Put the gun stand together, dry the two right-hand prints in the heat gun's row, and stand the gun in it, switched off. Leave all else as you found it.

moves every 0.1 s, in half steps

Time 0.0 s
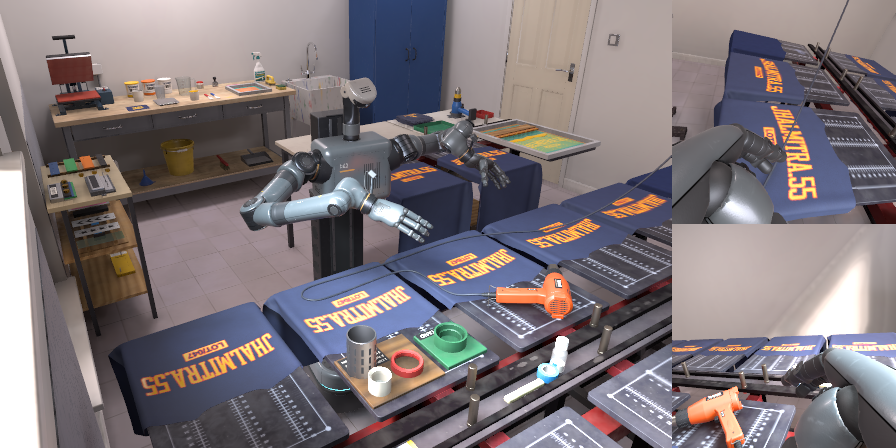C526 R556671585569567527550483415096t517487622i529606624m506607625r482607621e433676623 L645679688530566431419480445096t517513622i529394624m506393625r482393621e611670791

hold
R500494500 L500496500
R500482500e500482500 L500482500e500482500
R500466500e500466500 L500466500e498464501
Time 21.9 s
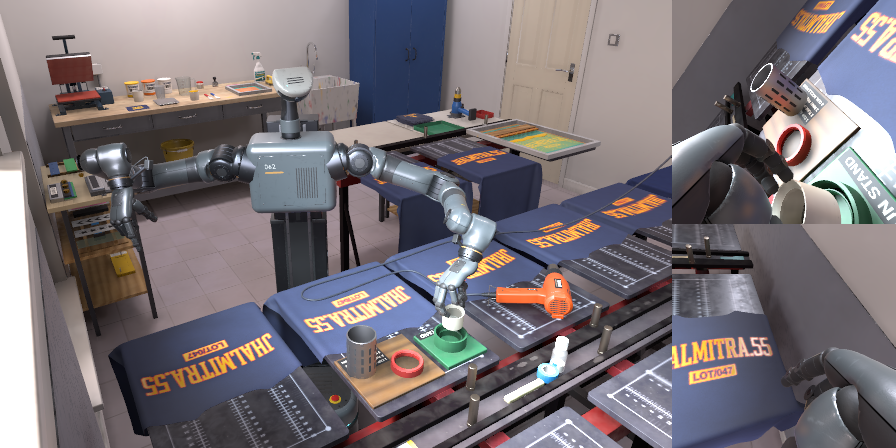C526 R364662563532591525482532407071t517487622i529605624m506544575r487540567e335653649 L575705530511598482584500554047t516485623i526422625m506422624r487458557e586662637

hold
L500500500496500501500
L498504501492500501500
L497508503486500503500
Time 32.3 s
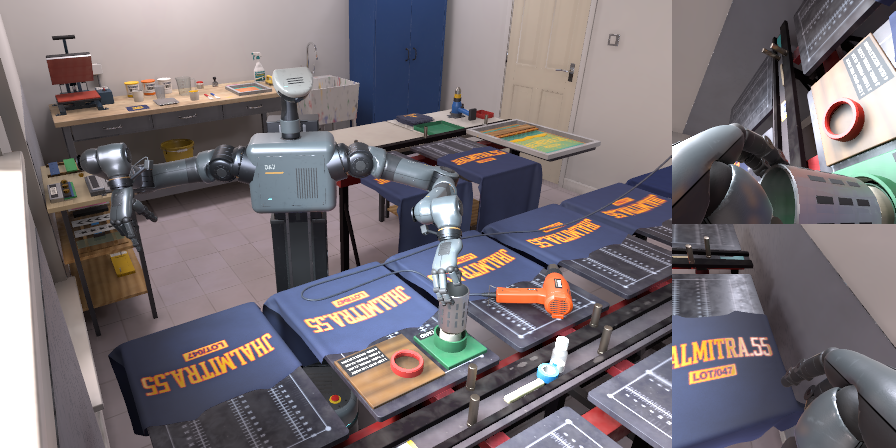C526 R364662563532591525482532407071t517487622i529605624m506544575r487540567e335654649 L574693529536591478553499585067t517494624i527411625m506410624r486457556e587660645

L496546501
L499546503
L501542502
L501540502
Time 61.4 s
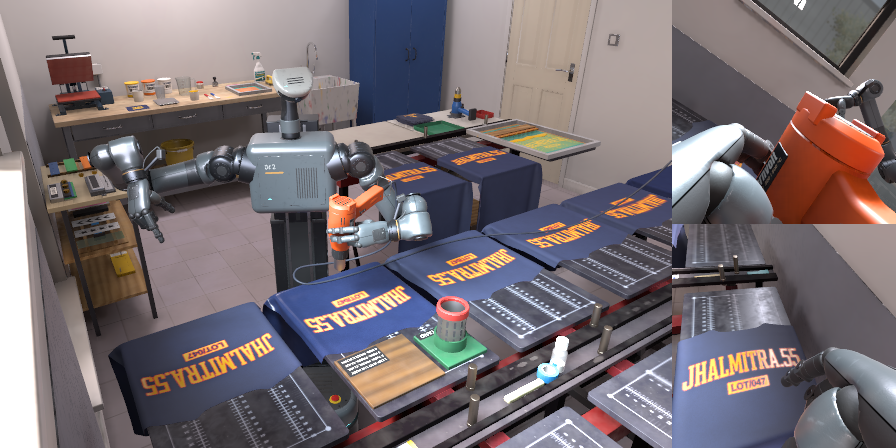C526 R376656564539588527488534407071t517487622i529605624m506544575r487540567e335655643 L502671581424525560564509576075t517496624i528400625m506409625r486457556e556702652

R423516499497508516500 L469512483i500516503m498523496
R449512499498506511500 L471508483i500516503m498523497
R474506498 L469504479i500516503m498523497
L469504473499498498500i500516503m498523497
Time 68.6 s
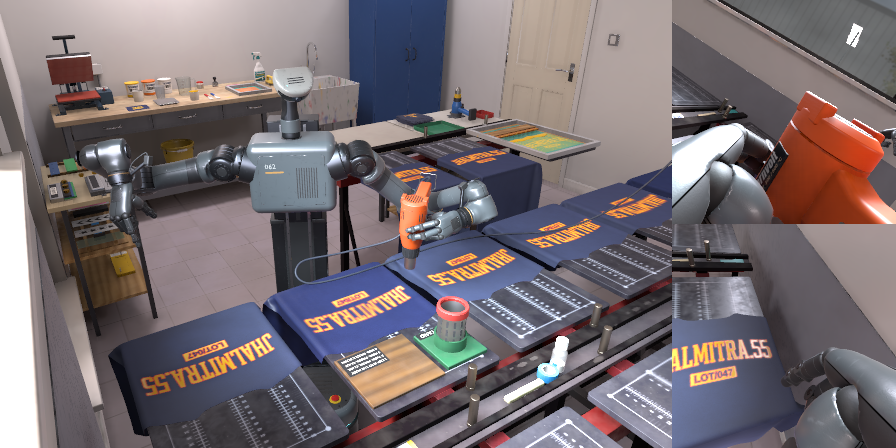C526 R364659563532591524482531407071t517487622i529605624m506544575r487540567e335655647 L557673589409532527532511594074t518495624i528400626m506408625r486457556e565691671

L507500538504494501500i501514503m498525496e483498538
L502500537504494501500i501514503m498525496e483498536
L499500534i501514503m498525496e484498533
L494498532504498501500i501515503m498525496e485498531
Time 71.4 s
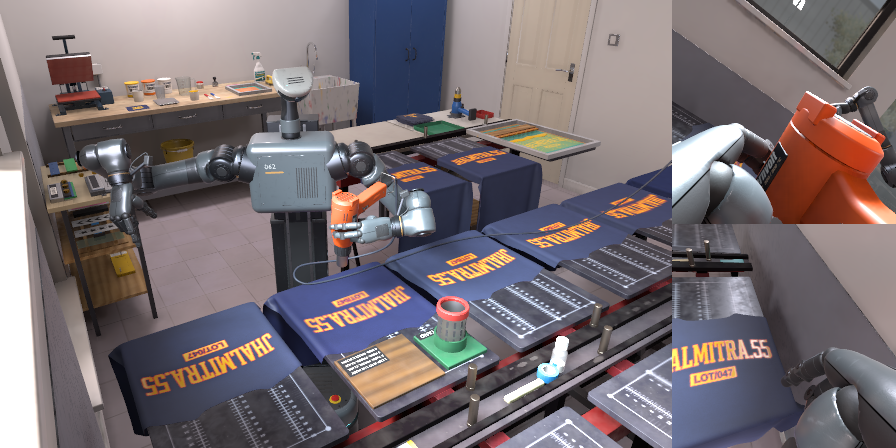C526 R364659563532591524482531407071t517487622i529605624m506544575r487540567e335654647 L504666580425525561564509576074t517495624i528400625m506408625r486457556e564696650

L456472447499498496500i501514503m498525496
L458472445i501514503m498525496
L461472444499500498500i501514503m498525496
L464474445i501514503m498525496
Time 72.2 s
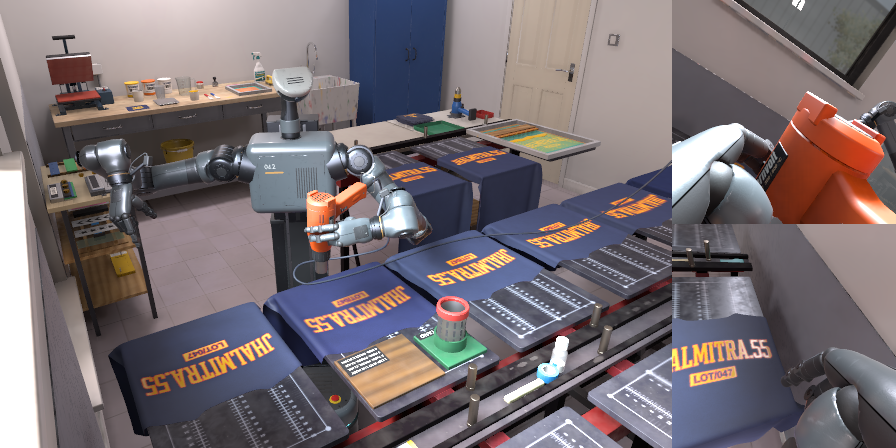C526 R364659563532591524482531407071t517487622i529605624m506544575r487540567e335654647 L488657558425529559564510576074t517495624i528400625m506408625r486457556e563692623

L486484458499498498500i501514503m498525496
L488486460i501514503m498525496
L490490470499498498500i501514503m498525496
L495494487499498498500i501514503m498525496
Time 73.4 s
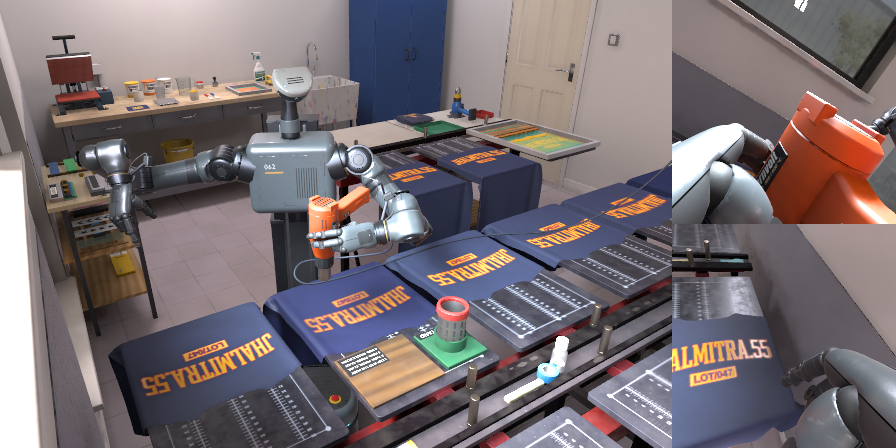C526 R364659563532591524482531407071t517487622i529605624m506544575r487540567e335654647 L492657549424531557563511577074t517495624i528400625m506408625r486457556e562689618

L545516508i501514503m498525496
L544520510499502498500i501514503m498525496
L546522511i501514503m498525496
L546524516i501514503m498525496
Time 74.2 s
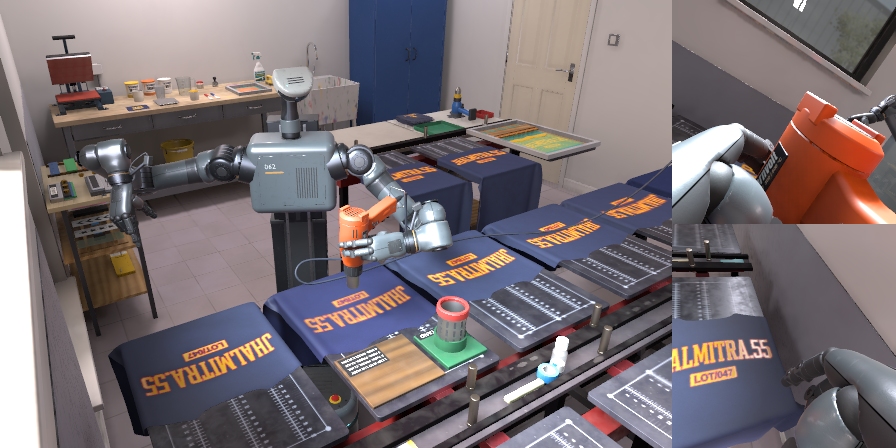C526 R364659563532591524482531407071t517487622i529605624m506544575r487540567e335654647 L512668555425532558564512576074t517495624i528400625m506408625r486457556e566691628

L543520525i501514503m498525496
L541516526t509452489i501514503m498525496
L538512525i501514503m498525496
L538510525i501514503m498525496
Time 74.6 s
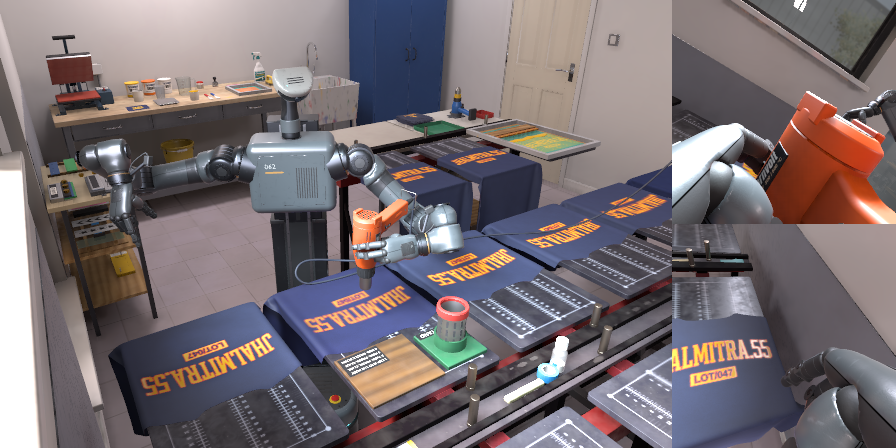C526 R364659563532591524482531407071t517487622i529605624m506544575r487540567e335654647 L521672560425532558564512576074t518495624i528400625m506408625r486457556e568691635

L538508525504500499500i501514503m498525496
L538504525i501514503m498525496
L538500523i501514503m498525496
L538500525501500497500i501514503m498525496
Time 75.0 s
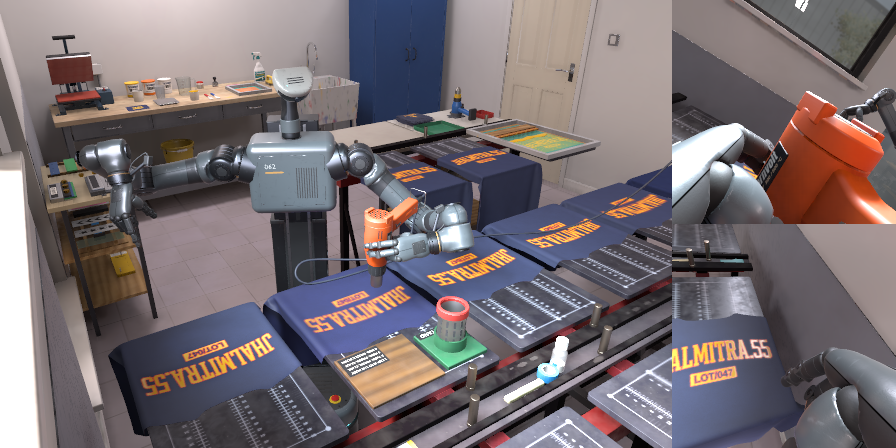C526 R364659563532591524482531407071t517487622i529605624m506544575r487540567e335654647 L529674565425532558563511577074t518495624i528400625m506408625r486457556e569690640

L538498525502496499500i501514503m498525496
L541496526502490499500t507452489i501514503m498525496
L541496528501486497500i502514503m498525496
L542496530499486498500i502514503m498525496
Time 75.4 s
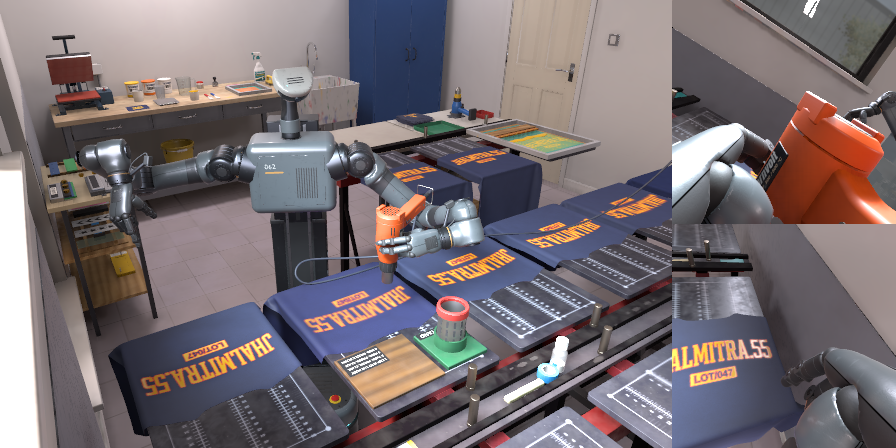C526 R364659563532591525482531407071t517487622i529605624m506544575r487540567e335654647 L538674570421532552558511581074t518495624i528400625m506408625r486457556e571690647

L542496530499486498500i502514503m498525496
L541496532502484499500i502514503m498525496
L539496533502484499500i502514503m498525496
L538498536502484499500i502514503m498525496
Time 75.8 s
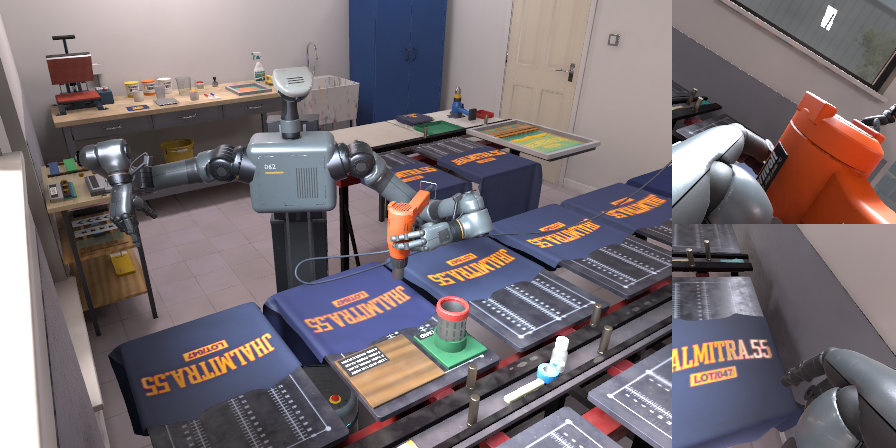C526 R364659563532591525482531407071t517487622i529605624m506544575r487540567e335654647 L547674576415532542548511587074t517495624i528400625m506408625r486457556e570690657

L537498538502486499500i502514503m498525496
L533498541502486499500i502514503m498525496
L528496543502486499500i502514503m498525496
L522496545502488499500i502514503m498525496
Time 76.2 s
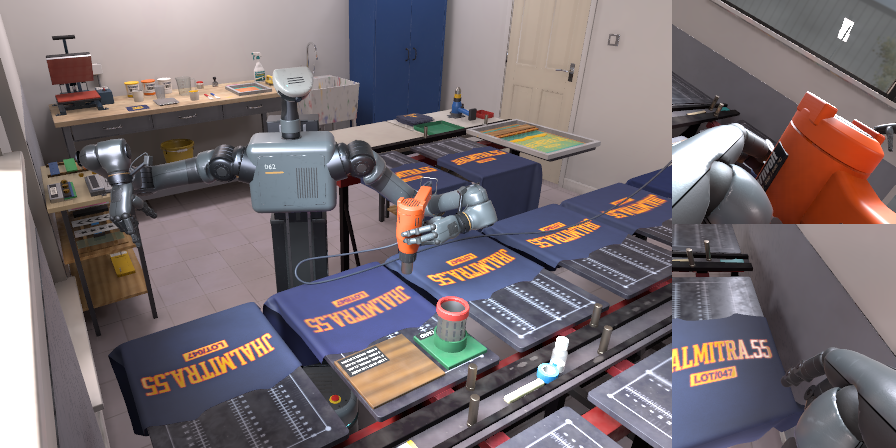C526 R364659563532591524482531407071t517487622i529605624m506544575r487540567e335654647 L553674583411532533538511592074t517495624i528400625m506408625r486457556e568690667

L518496547504490499500i502514503m498525496
L512496547504490501500i502514503m498525496
L505496545504492501500i502514503m498525496
L497494541504494501500i502514503m498525496
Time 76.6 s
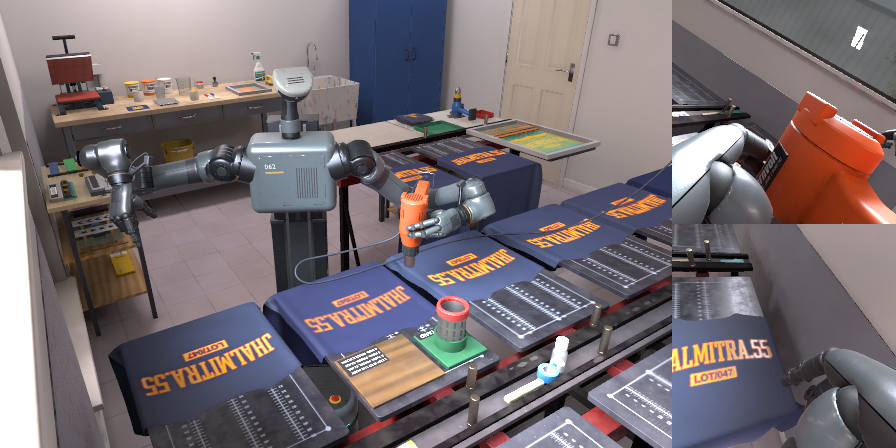C526 R364659563532591524482531407071t517487622i529605624m506544575r487540567e335654647 L557674594408531525529510595074t517495624i528400625m506408625r486457556e563690677

L490492537i502514503m498525496
L481492532504502501500i502514503m498525496
L474492524504504501500i502514503m498525496
L467490516505508502500i502514503m498525496
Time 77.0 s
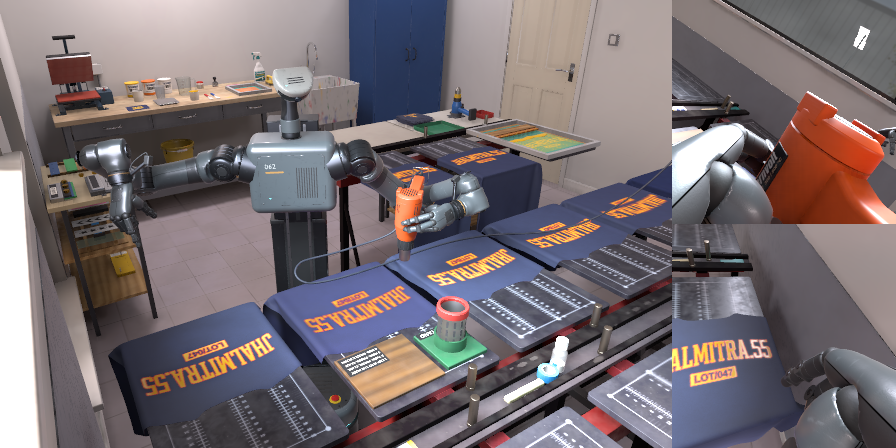C526 R364659563532591524482531407071t517487622i529605624m506544575r487540567e335654647 L553673601408531525529509595074t517495624i528400625m506408625r486457556e559690683

L460488507503510503500i502514503m498525496
L456486501503512501500i502514503m498525496
L449484494504516501500i502514503m498525496
L445482487504518501500t509452489i502514503m498525496
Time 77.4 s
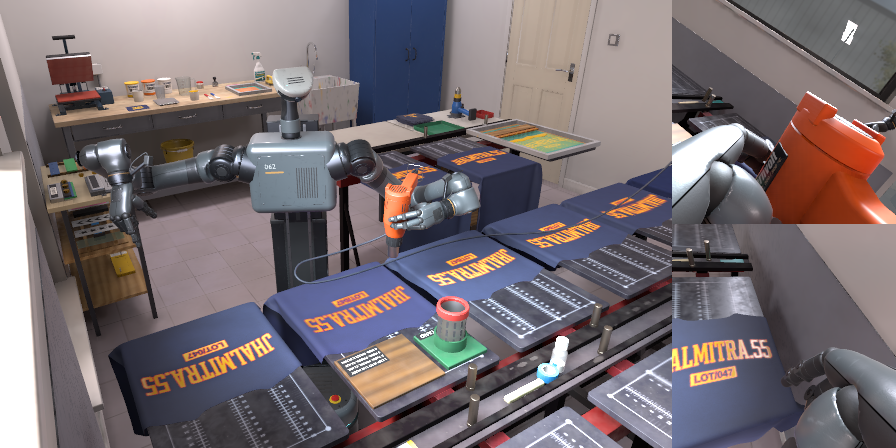C526 R364659563532591524482531407071t517487622i529605624m506544575r487540567e335654647 L544670601410529534537508592074t517495624i528400625m506408625r486457556e559690683

L440482480503520501500i502514503m498525496
L438480475503522501500i502514503m498525496
L437478471503522501500i502514503m498525496
L438478468503522501500i502514503m498525496
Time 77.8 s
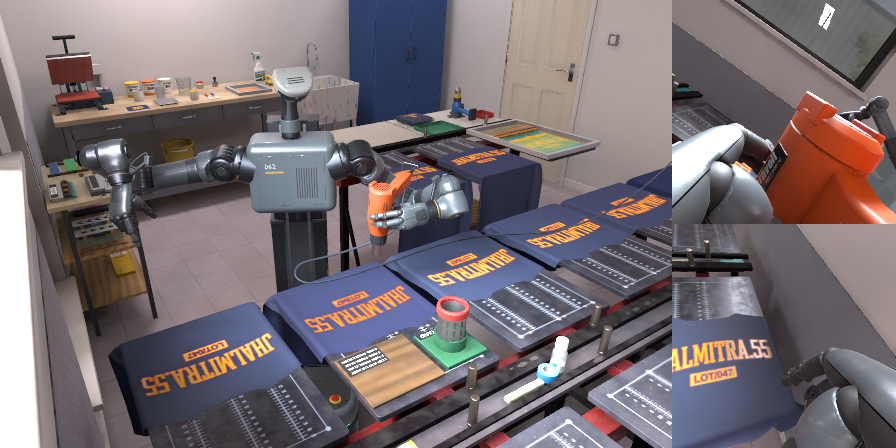C526 R364659563532591524482531407071t517487622i529605624m506544575r487540567e335654647 L533667598416527546550508586074t517495624i528400625m506408625r486457556e563691675

L438480467503522501500i502514503m498525496
L441480465503518501500i502514503m498525496
L444480467503512501500i502514503m498525496
L447482470502506499500i502514503m498525496
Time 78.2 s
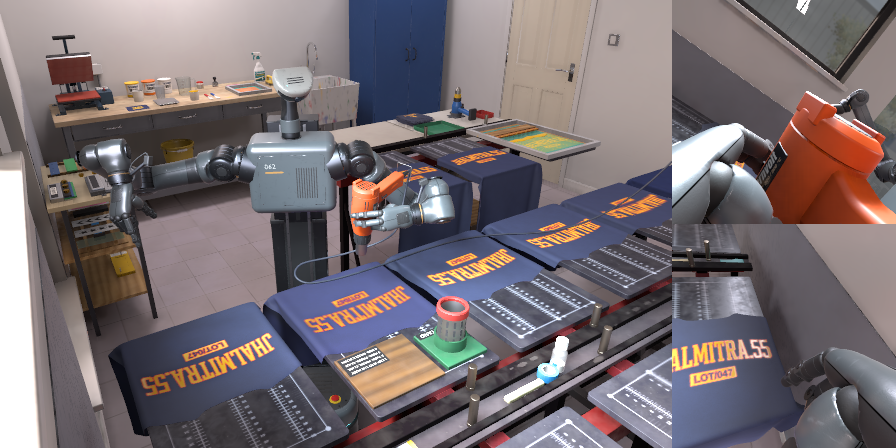C526 R364659563532591524482531407071t517487622i529605624m506544575r487540567e335654647 L520663591423526559562508578074t517495624i528400625m506408625r486457556e568691662

L450484471i502514503m498525496
L452484472500500500500i502514503m498525496
L454484471i502514503m498525496
L462486477i502514503m498525496
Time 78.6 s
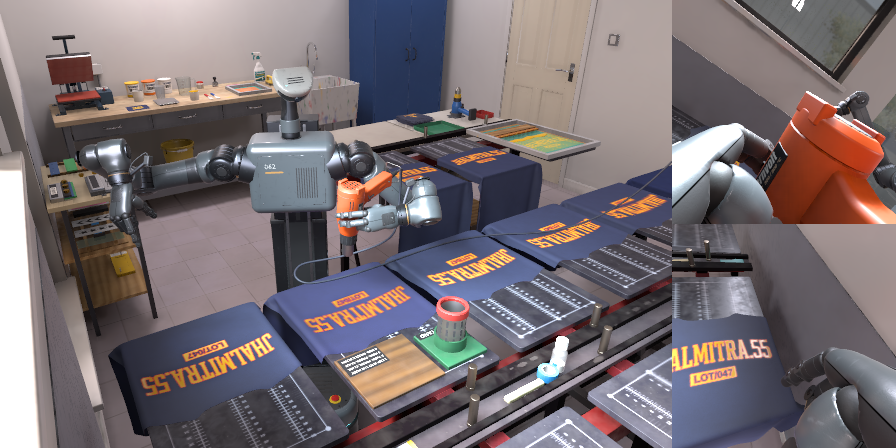C526 R364659563532591524482531407071t517487622i529605624m506544575r487540567e335654647 L508660584425525561564509576074t517495624i528400625m506408625r486457556e569691653

L481492488i502514503m498525496
Li502514503m498525496
Li502514503m498525496
Li502514503m498525496
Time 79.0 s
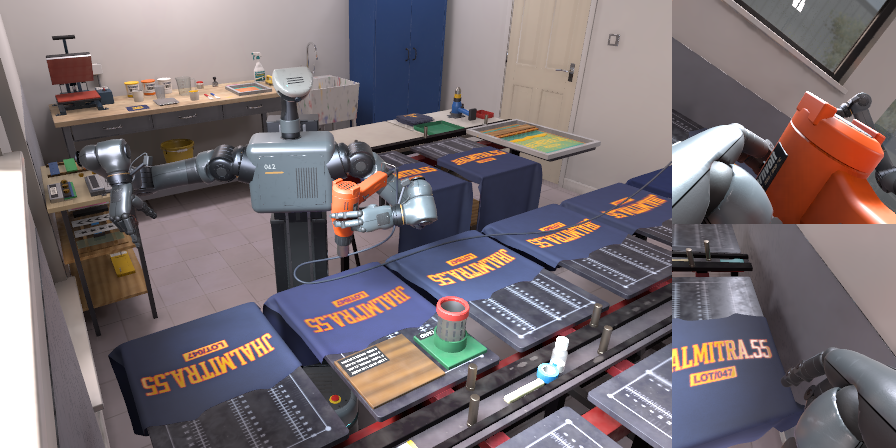C526 R364659563532591524482531407071t517487622i529605624m506544575r487540567e335654647 L505659583424526560564509576074t517495624i528400625m506408625r486457556e569691652

Li502514503m498525496
Li502514503m498525496
L500498500i502514503m498525496
L502498499i502514503m498525496
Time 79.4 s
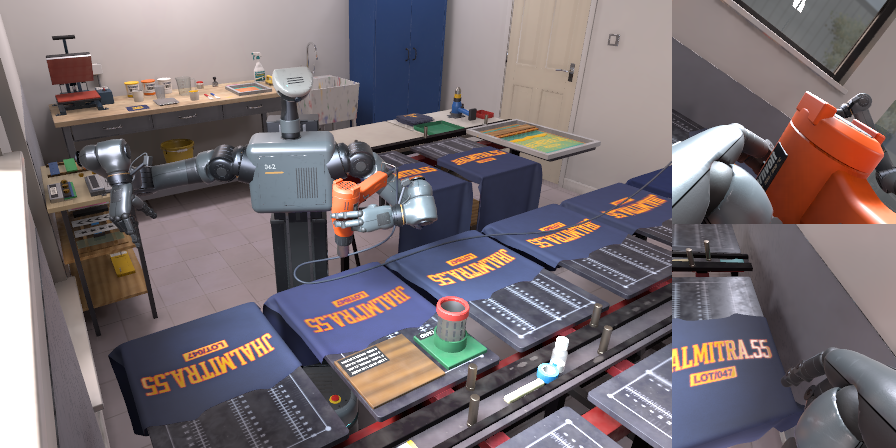C526 R364659563532591524482531407071t517487622i529605624m506544575r487540567e335654647 L505659583424526560564509577074t517495624i528400625m506408625r486457556e569692652

Li502514503m498525496
Li502514503m498525496
Li502514503m497525496
L497498499i502514503m497525496
L485502488501500497500i502514503m497525496
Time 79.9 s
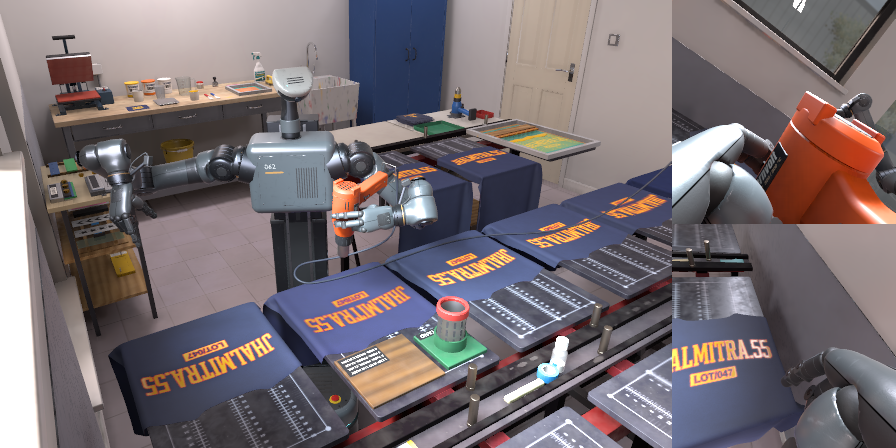C526 R364659563532591524482531407071t517487622i529605624m506544575r487540567e335654647 L506659582424526560564509577074t517495624i528400625m506408625r486457556e569692651

L471506476i502514503m497525496
L461506467i502514503m497525496
L460508465499498498500i502514503m497525496
L462510463i502514503m497525496
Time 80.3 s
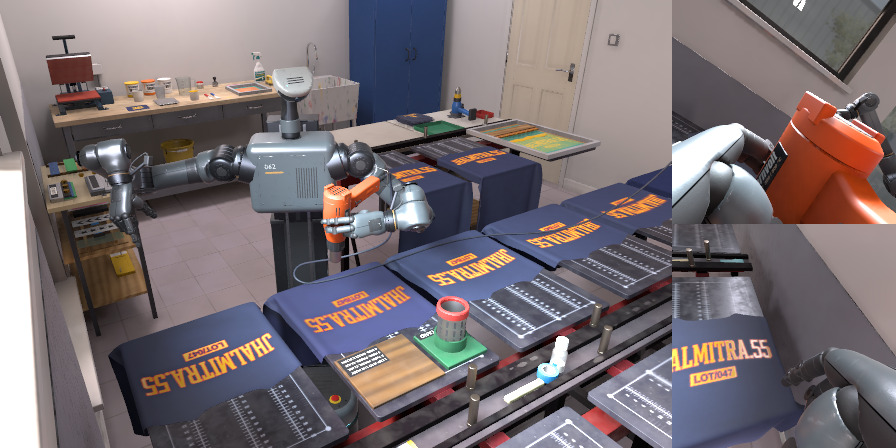C526 R364659563532591524482531407071t517487622i529605624m506544575r487540567e335654647 L499661577425526560564509576074t517495624i528400625m506408625r486457556e569692645

L463512462i502514503m497525496
L465512459499500498500i502514503m497525496
L464514457i502514503m497525496
L464514457499498496500i502514503m497525496
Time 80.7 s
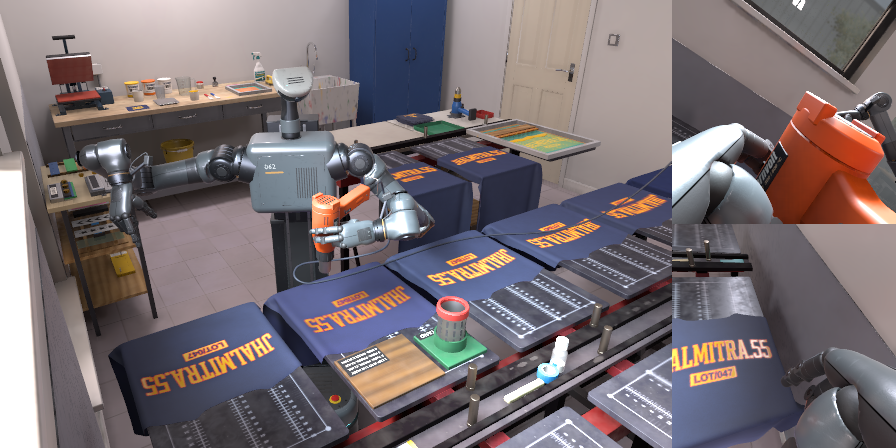C526 R364659563532591524482531407071t517487622i529605624m506544575r487540567e335654647 L491664567425527560564509576074t517495624i528400625m506408625r486457556e566692635

L466516457i502514503m497525496
L469516458499498496500i502514503m497525496
L470516462499496498500i502514503m497525496
L474514467499496498500i502514503m497525496
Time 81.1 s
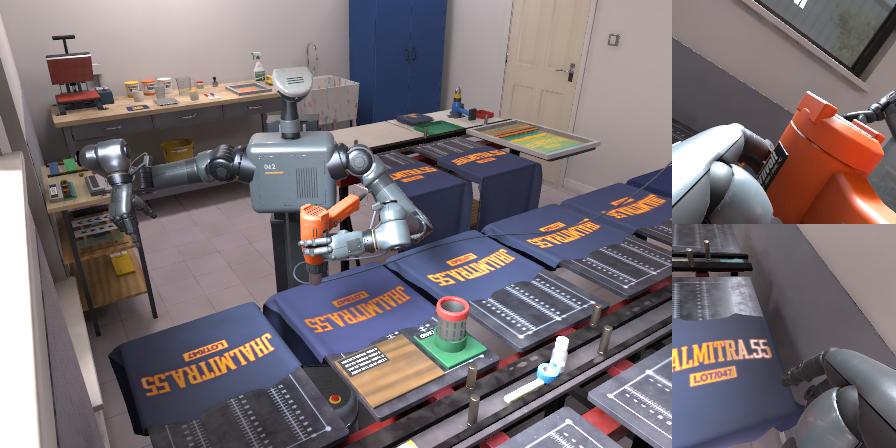C526 R364659563532591524482531407071t517487622i529605624m506544575r487540567e335654647 L483668558424529558563510577074t517495624i528400625m506408625r486457556e563693627

L475514471i502514503m497525496
L476512474499498498500i502514503m497525496
L478512480499498498500i502514503m497525496
L480508484i502514503m497525496
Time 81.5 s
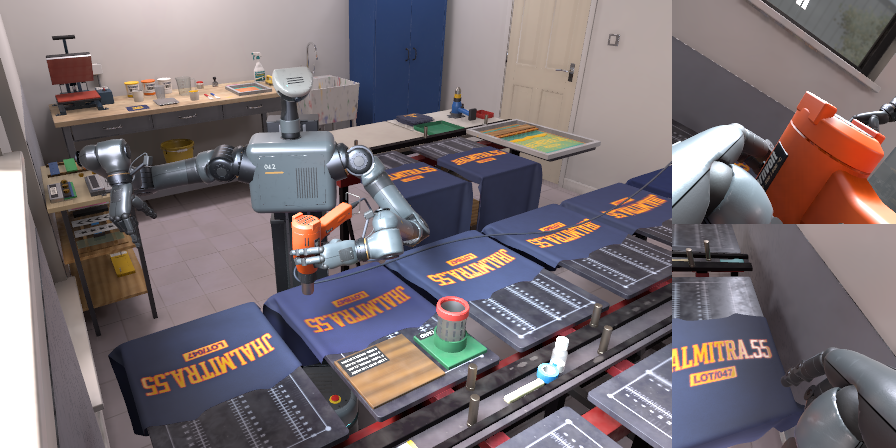C526 R364659563532591524482531407071t517487622i529605624m506544575r487540567e335654647 L479671553424530557562510577074t517495624i528400625m506408625r486457556e560693622

L479508488501498497500i502514503m497525496
L475506490i502514503m497525496
L472504493i502514503m497525496
L468500494500496500500i502514503m497525496
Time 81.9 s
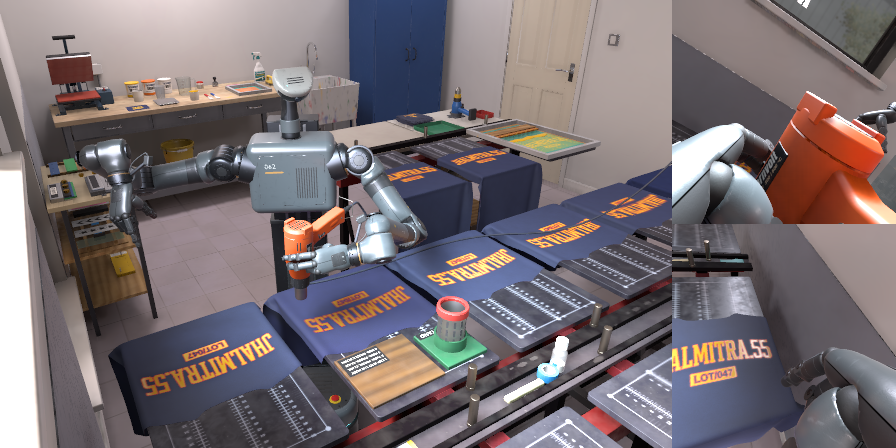C526 R364659563532591524482531407071t517487622i529605624m506544575r487540567e335654647 L473674550424531557562510578074t517495624i528400625m506408625r486457556e558693619

L466500495i502514503m497525496
L463498496i502514503m497525496
L461498497502498499500i502514503m497525496
L459498497i502514503m497525496
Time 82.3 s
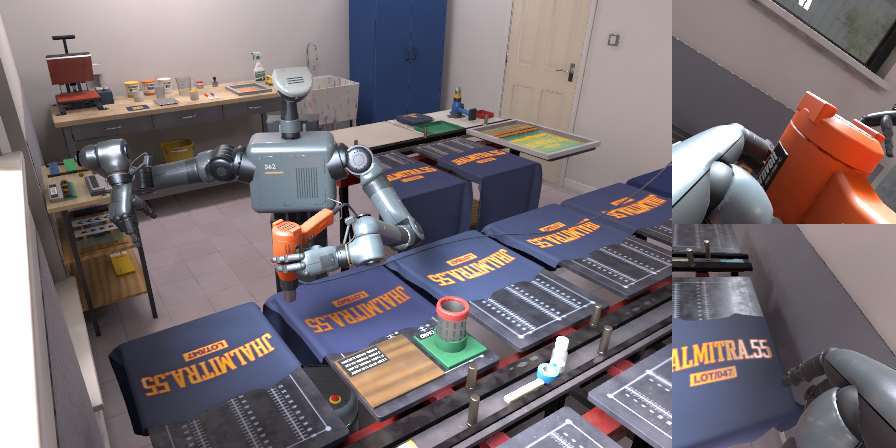C526 R364659563532591524482531407071t517487622i529605624m506544575r487540567e335654647 L465674548423531555561511579074t517495624i528400625m506408625r486457556e555694617

L458496495i502514503m497525496
L458496495502496499500i502514503m497525496
L458498494i502514503m497525496
L459498493i502514503m497525496
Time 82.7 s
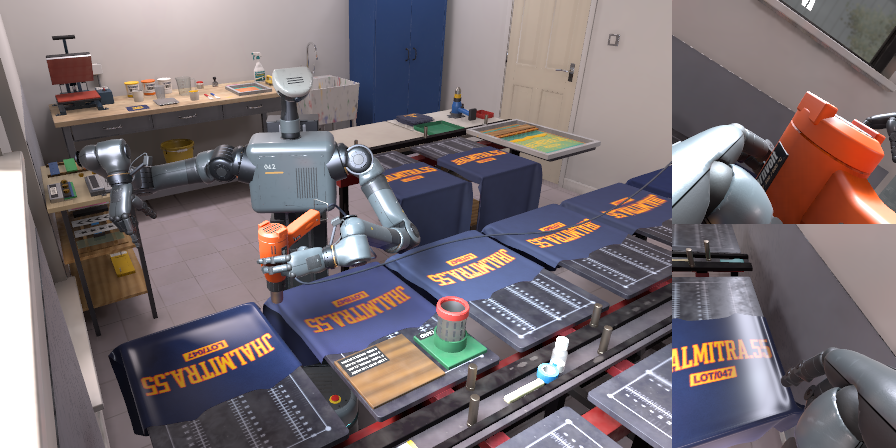C526 R364659563532591524482531407071t517487622i529605624m506544575r487540567e335654647 L456674547422530554559510580074t517495624i528400625m506408625r486457556e551695614

L459498491500498500500i502514503m497525496
L458498489501498502500i502514503m497525496
L457496487501498502500i502514503m497525496
L456498488501498502500i502514503m497525496
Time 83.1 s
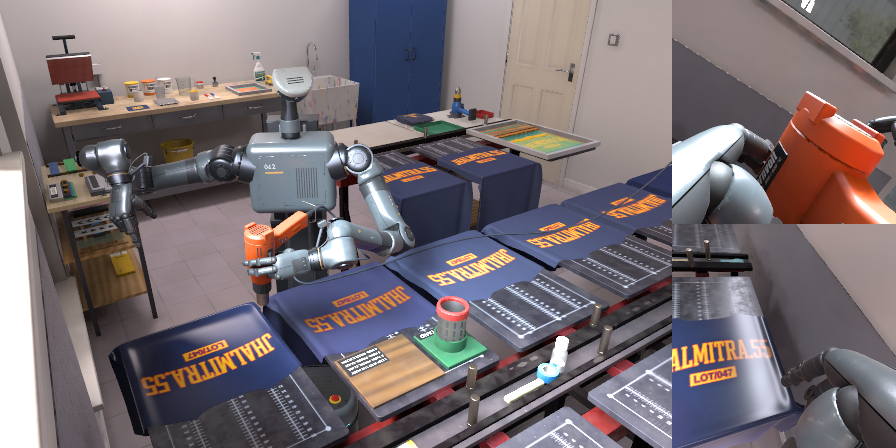C526 R364659563532591524482531407071t517487622i529605624m506544575r487540567e335654647 L448674545421529554559511580074t517495624i528400625m506408625r486457556e546695609

L453498487i502514503m497525496
L451498487501500502500i502514503m497525496
L454496489499500503500i502514503m497525496
L456498490i502514503m497525496
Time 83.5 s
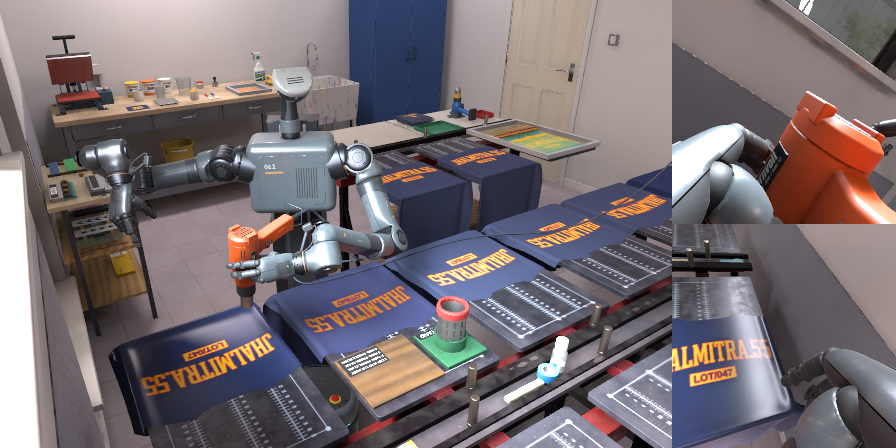C526 R364659563532591524482531407071t517487622i529605624m506544575r487540567e335654647 L437674542421528554559512580074t518495624i528400625m506408625r486457556e539695604

L458496489500500500500i502514503m497525496
L461496492i502514503m497525496
L465496491501500502500i502514503m497525496
L468494492501500502500i502514503m497525496
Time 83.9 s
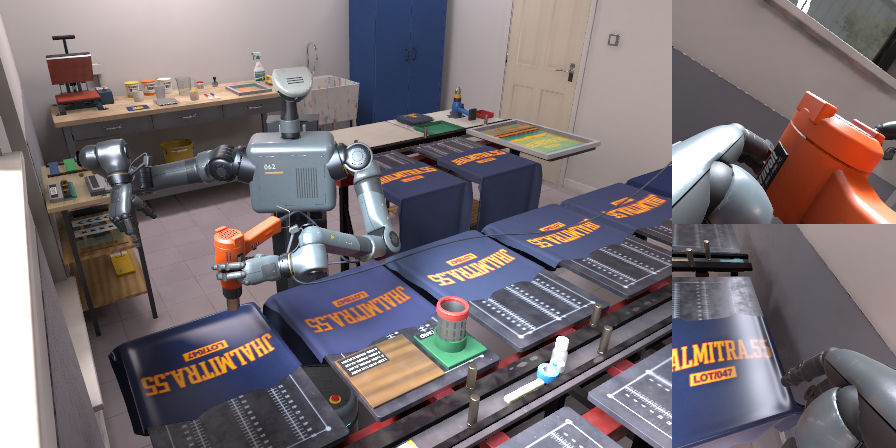C526 R364659563532591524482531407071t517487622i529605624m506544575r487540567e335654647 L428674539421528554559514579074t518495624i528400625m506408625r486457556e533694600

L472492493500502500500i502514503m497525496
L474490492i502514503m497525496
L476486491500500500500i502514503m497525496
L478482491i502514503m497525496
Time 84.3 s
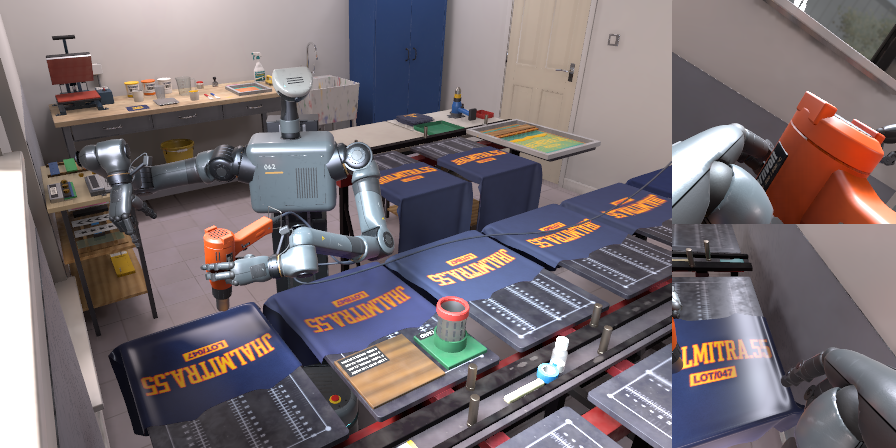C526 R364659563532591524482531407071t517487622i529605624m506544575r487540567e335654647 L422673538421527555560515578074t518495624i528400625m506408625r486457556e529692597

L479480488i502514503m497525496
L481478488501498502500i502514503m497525496
L480478486499498503500t507452489i502514503m497525496
L480478486i502514503m497525496
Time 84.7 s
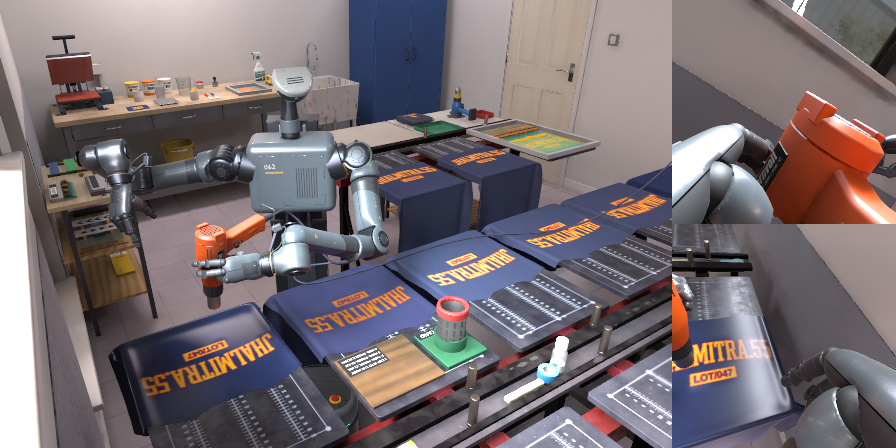C526 R364659563532591524482531407071t517487622i529605624m506544575r487540567e335654647 L417669534421527555560516579074t517495624i528400625m506408625r486457556e525689594

L480476486i502514503m497525496e486480479
L480478490498496501500t509452489i502514503m497525496e499478479
L478478493496494501500i502514503m497525496e507476478
L477480495496494501500i502514503m497525496e501480485
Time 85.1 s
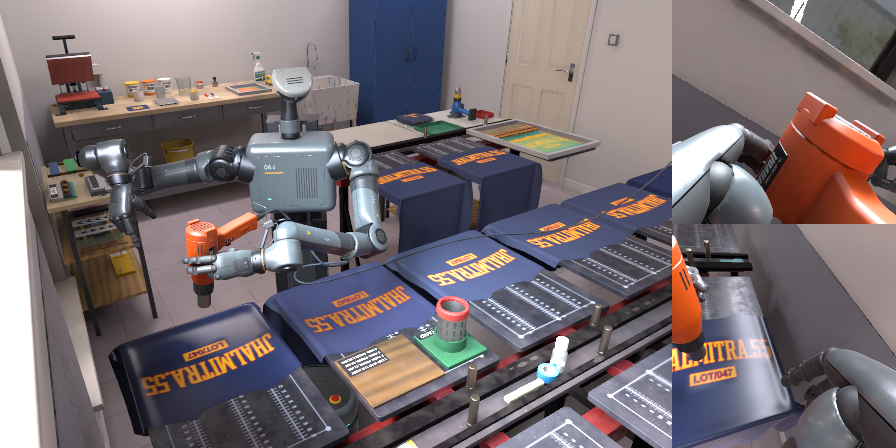C526 R364659563533591524482531407071t517487622i529605624m506544575r487540567e335655647 L413665532420527553559518579074t517495624i528400625m506408625r486457556e524685589

L475482496498494501500i502514503m497525496e492488490
L473484497496492501500i502514503m497525496e489492491
L475484496496492501500i502514503m497525496e494488489
L484486497i502514503m497525496e499486490
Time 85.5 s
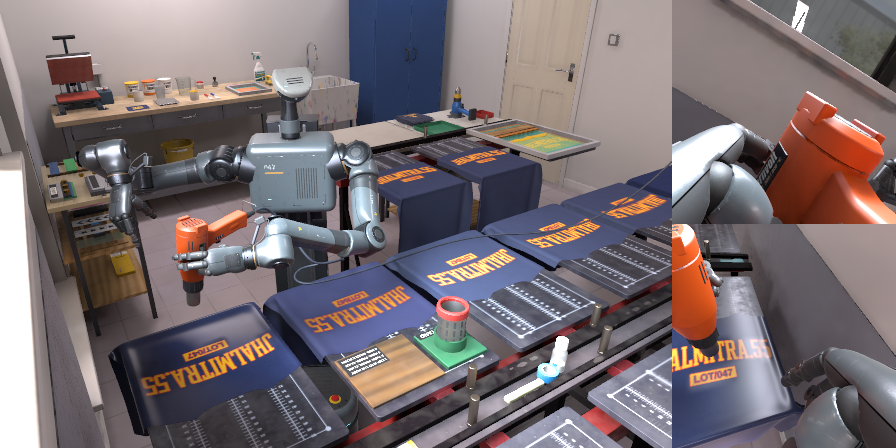C526 R364659563533591524482531407071t517487622i529605624m506544575r487540567e335655647 L406662531417528548554522581074t517495624i528400625m506408625r486457556e522682587

Li502514503m497525496e502492495
Li502514503m497525496
Li502514503m497525496
Li502514503m497525496
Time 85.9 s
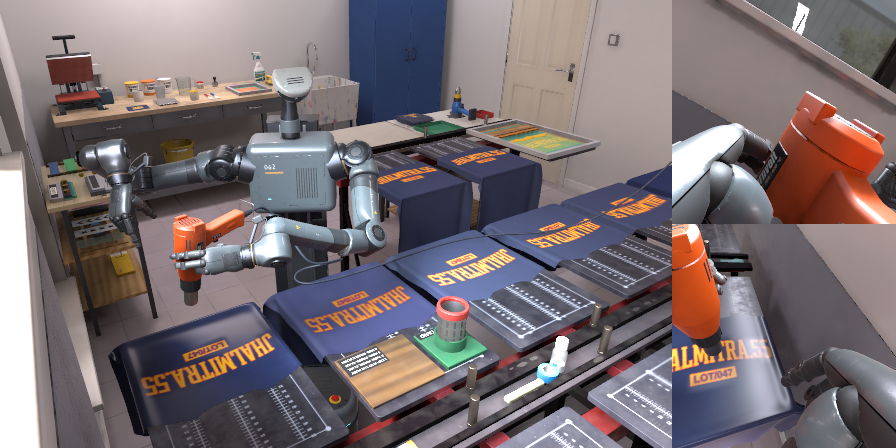C526 R364659563532591524482531407071t517487622i529605624m506544575r487540567e335655647 L406661530416528547554522581074t517495624i528400625m506408625r486457556e522682587

Li502514503m497525496
Li502514503m497525496
L501496504i502514503m497525496
Li502514503m497525496
